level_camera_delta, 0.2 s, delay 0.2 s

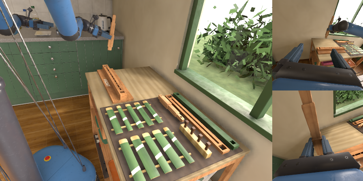R -178 267 1195, 88 39 26, 24 10 -97, 29. L -646 242 1278, 98 14 11, 11 0 -99, 94. Base. Camera 589, 4 52 86, 100 -7 0

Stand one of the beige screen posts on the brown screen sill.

R449470547494484483471 L500500500 B500500500
